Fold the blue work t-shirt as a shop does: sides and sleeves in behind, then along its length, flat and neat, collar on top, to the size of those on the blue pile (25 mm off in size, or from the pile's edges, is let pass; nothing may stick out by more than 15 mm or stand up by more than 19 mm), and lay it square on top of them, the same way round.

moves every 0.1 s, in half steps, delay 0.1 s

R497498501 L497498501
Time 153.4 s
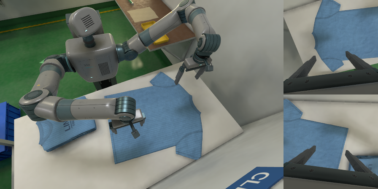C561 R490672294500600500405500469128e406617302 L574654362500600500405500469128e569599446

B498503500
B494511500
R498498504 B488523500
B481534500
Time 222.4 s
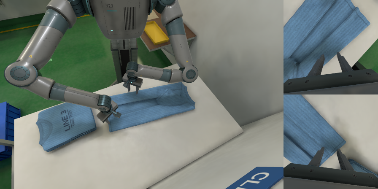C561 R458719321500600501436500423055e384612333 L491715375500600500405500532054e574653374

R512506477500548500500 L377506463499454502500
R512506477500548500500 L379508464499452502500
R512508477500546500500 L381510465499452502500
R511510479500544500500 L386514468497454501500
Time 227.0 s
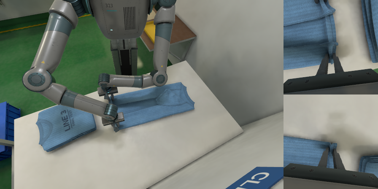C561 R465728313500600500403500474018e393621333 L451728363499600500404499473019e535666376

R511504506 L513506505
R511504506500500500494 L511506506501500498494
R509504505 L512506506500500500494
R509504505
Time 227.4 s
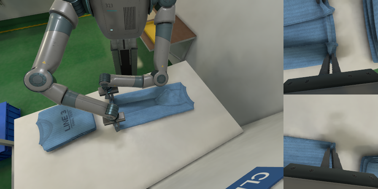C561 R467728313500600500403500474009e394622333 L452728363500600500404500474009e536666376

L511506506
hold
L507506504501500498500
hold
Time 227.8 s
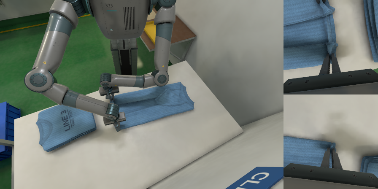C561 R467728313500600500403500474009e395622333 L453728364499600500404499474008e537667376

hold
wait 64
R504500505 L507502504
R507496504 L509498505
R512486506 L513488505
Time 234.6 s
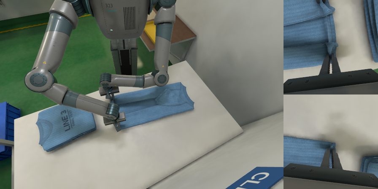C561 R467728313500600500403500474009e395622333 L453728364499600500404500474008e537666376

R517474507 L517476507
R523460508 L523460508e518486487
R528448510 L527448509e524482483
R535438511 L535438511e533472475
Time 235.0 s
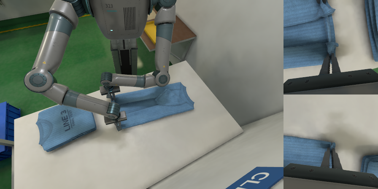C561 R469725314500600500404500474008e395620332 L455726364500600500404500474008e539666376

R543430513 L543432513e544454460
R551428515 L550428517e552432444
R554426517 L554426517e556414435
R558426519 L559428517e559412438
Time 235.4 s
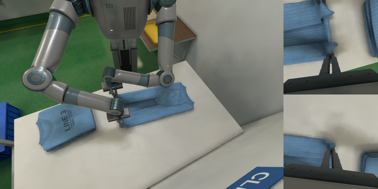C561 R475715315500600500403500474008e398615330 L461715366500600500404500474008e545660370

R560428520 L560428520e558412445
R560430520 L561430521e558416454
R562430519 L561430521e556430466
R562432519 L564432520e557434473
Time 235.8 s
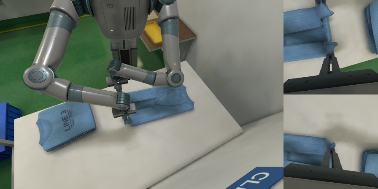C561 R485704318500600500403500474008e405610328 L470704368500600500404499473008e554646361

R564432520 L564434520e559426474
R564434520 L564434520e558428479
R564434520 L566434521e558436488
R563436522 L565436522e561438491
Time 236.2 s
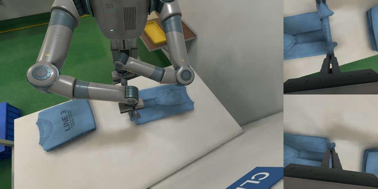C561 R495694320500600500403500474008e413604326 L480694371500600500404500473008e563635357

R566434521 L566436521e562422489
R566436521 L566438521e563420492
R564438520 L564438520e564430499
R560444520 L559444522e557446507
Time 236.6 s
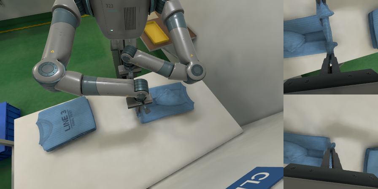C561 R505684323500600500403500474008e422599325 L490684374500600500404500474008e572624355

R553450519 L552450518
R544458516 L544460516
R535466511 L534466513
R525474508 L524476510
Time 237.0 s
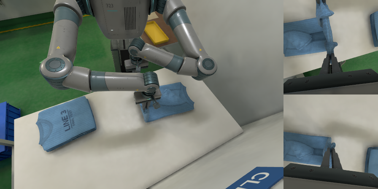C561 R514675326500600500403500474008e430595326 L499675376499600500404499474008e581616356

R515482506 L515482506
L509490505
hold
hold
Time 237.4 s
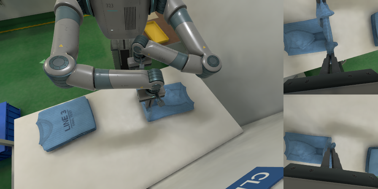C561 R518672327500600500403500474008e433593326 L503672377500600500404500473008e584614357

hold
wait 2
R496498503 L495500502
hold
R495498502 L494500503
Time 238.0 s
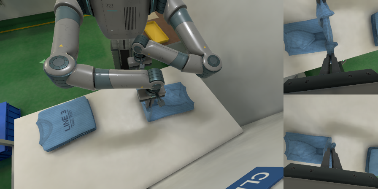C561 R518672327500600500404500474008e434593326 L503672377500600500404500474008e584614357

hold
L496498503
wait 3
R495498502 L495498502 B500500501
R489498499 L491498500 B500501503
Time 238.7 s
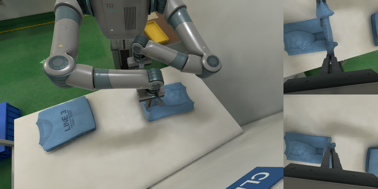C561 R517672327500600500404500474008e433593326 L503672377500600500404500474008e583614357

R483498498500502500500 L488498501500502500500 B500502505
R479498498e481496497 L485498499500504500500 B500502507
R475498496500504500500e481496497 L483498498 B501502509
R469498495500506500500e475496496 L477498497500506500500 B501503510
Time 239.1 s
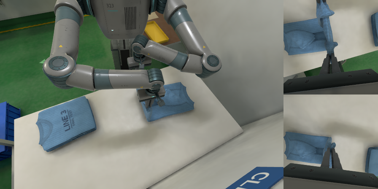C561 R517672327500600500404500473008e433593325 L503672378500600500404500473008e584614357

R463498492500506500500e471500496 L472500497500506500500 B501504511
R459500492500506500500e464498495 L471500496500508500500 B500504513
R455498492500508500500 L468498497500508500500 B500504515
R450498492500508500500 L464498495498508499500 B500505516
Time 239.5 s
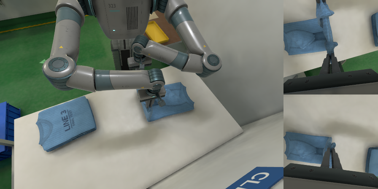C561 R518672327500600500404500473008e435592322 L503672377500600501404500473008e585614360

R445498489500510500500 L460498495498508499500 B501505517
R441498487500510500500 L459498492500508500500 B501505518
R438498486500510500500 L456498493500510500500 B501506520
R433498486500510500500 L453498491500510500500 B501507521
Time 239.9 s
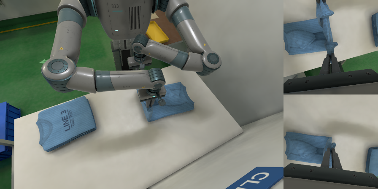C561 R518672327500600500404500473008e435592320 L503672378500600500404500473008e585614361

R432498487499510502500 L452498493499512502500 B501507522
R430498488499512502500 L450498492499512502500 B501506522
R424498485499512502500 L448500491499512502500 B501507523
R422498484500512500500 L444500491500512500500 B501507524
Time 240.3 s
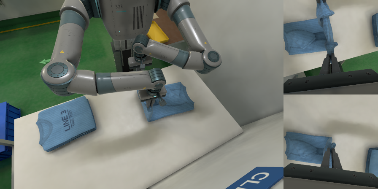C561 R519672327500600500404500473008e436592317 L504672378500600500404500472008e586614364

R421498484500512500500e422492498 L442500490500514500500 B501507525
R421498484500512500500 L444498491500514500500 B501507525
R419498483500514500500 L442498490500514500500 B501508526
R418498484500514500500 L442498490500514500500 B501508526
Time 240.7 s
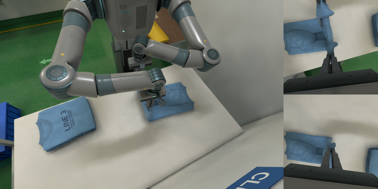C561 R519672327500600500404500472008e436591313 L503672378500600500404500473008e587614369

R419498483500514500500 L442498490499514502500 B501508526
R418498484499514502500 L442498490499514502500 B501508526
R418498484499514502500 L442498490499514502500 B501508526
R420498485501514503500 L444498491500514500500 B501507525
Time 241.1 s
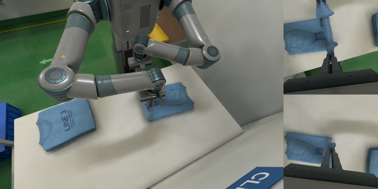C561 R519672327500600500404500473008e437591310 L504672378500600500404500473008e587614374

R421498484502512501500 L444498491500512500500 B501507525
R421498484500512500500e419494508 L444498491500512500500 B501507525
R422498484500512500500 L445498489497512501500 B501507524
R426498486499512502500 L447498493497512501500 B501507523
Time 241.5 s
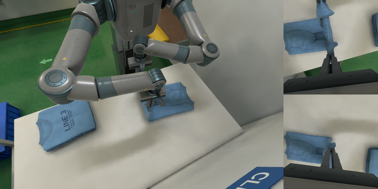C561 R519672327500600501404500472008e437591309 L504672378500600501404500472008e587614377

R429498485499512502500 L450498492499512502500 B501507523
R430498486499512502500 L452498493500512500500 B501507522
R435498486500512500500 L452498493500512500500 B501506521
R437498487500510500500 L454498494500512500500 B501506520
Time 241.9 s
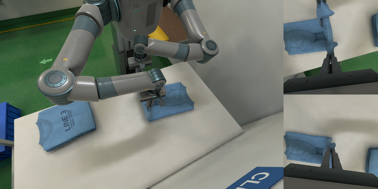C561 R518672327500600500404500473008e438590307 L504672377500600500404500472008e587613382

R438498488500510500500 L456498493499510502500 B501506519
R442498490500510500500 L460498495499510502500 B500505517
R448496491 L464498495499508502500 B500504516
R453496491500508500500 L466498496500508500500 B501504515
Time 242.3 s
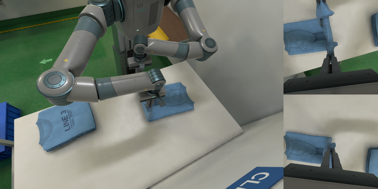C561 R518672327500600500404500473008e437590307 L503672377500600500404500473008e587613386

R456496493499506502500 L469498495500506500500 B501504513
R463498492499506502500e462496507 L475498496500506500500 B501504511
R467498494499506502500e465492507 L477498497500506500500 B500503510
R471498496 L480498499 B500503509
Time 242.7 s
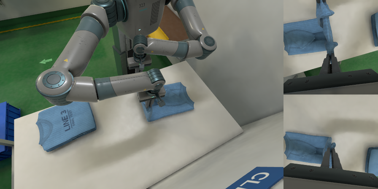C561 R518672327500600500404500473008e437590307 L503672377500600500404500473008e586613388

R476498499500504500500 L484498501498504499500 B500502507
R480498499 L486498502 B500502505
R488498501500502500500 B500501503
R493498501 L496498500500502500500
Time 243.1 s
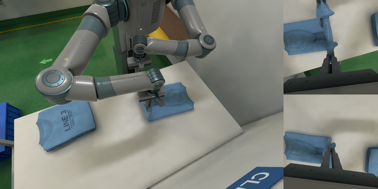C561 R517672327500600500404500473008e436589308 L502672378500600500404500473008e585612390

hold
hold
hold
L500498504
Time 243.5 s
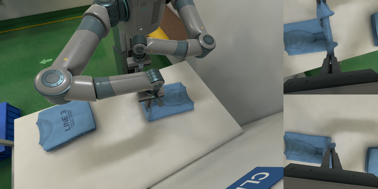C561 R517672327499600501404500473008e436589308 L502672377500600500404500474008e585612390

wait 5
R503496504 L503496504
R504492505 L504492505
R511486506 L511486506
R516482508 L516482508
R524478510 L524478510
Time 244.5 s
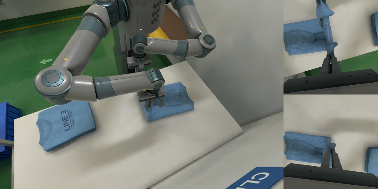C561 R517671327499600500404500473008e437589308 L503671378500600500404500474008e587611390

R532474512499500502500 L532474512499500502500
R542474515498500504500 L542474515
R552474518 L552476518498500504500
R565484522497498505500 L563484522499500506500
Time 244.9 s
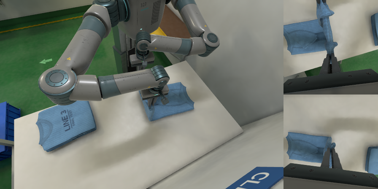C561 R522668328498600500404498473008e444587306 L508668379499600500404499474008e593610392

R574494523496500507500 L573494524498500508500
R579510525497500510500 L577508524497500510500
R579522525496500512500e621504497 L579522525496500512500
R578534527496500512500 L579534525496500512500
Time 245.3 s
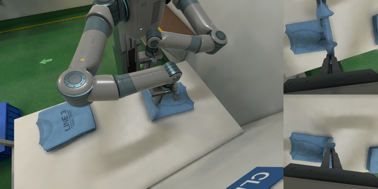C561 R532667331495600499404495473008e457587305 L518667382496600499404495474008e603611397

R575542525496500512500 L575544525496500512500
R570548525496500512500 L572550526497500510500
R567552523494500511500 L569552523496500512500
R567556523494498511500 L568556522498500512500
